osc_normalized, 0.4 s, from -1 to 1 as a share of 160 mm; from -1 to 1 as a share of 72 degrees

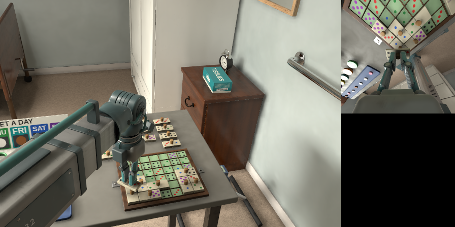R 268 -499 881, 1 0 -100, -96 -30 -1, 11. Base. Camera -230 -140 1485, 59 -60 -54, -69 -72 4

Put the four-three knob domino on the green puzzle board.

[-0.322, -0.413, -0.099, -0.001, 0.004, 0.430, 0.86, 0.000, 0.000, 0.000]
